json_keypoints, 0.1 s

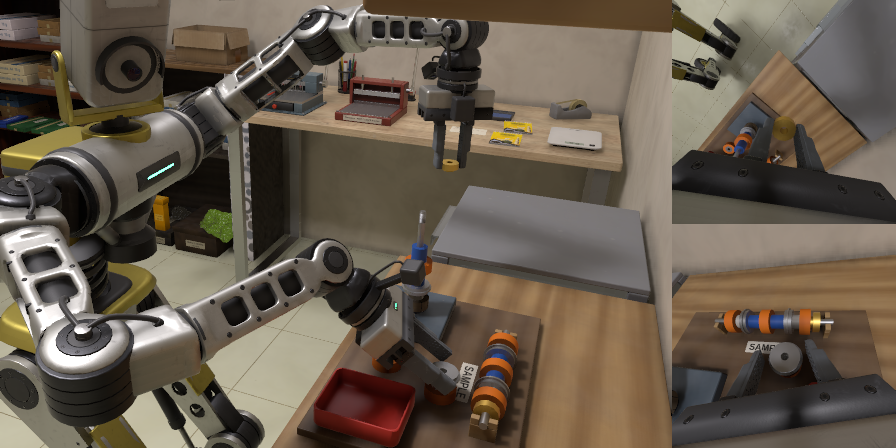R 591 -122 58, 75 16 -64, 21 -98 0, 58. L 537 198 234, 0 0 -100, 90 44 0, 29. Base. Camera 648 -786 554, -27 87 -41, 95 31 2
{"right": {"points": [501.1, -140.8, 135.2, 582.8, -83.7, 57.9, 599.1, -159.7, 58.1]}, "left": {"points": [537.1, 198.0, 354.3, 559.4, 208.9, 234.3, 515.5, 187.4, 234.2]}, "base": [0.0, 0.0, 0.000]}

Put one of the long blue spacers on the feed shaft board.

{"right": {"points": [492.9, -138.4, 149.9, 574.7, -81.3, 72.7, 591.0, -157.3, 72.9]}, "left": {"points": [537.0, 198.0, 354.6, 546.4, 202.6, 234.6, 528.3, 193.7, 234.6]}, "base": [-0.1, 0.0, 0.000]}
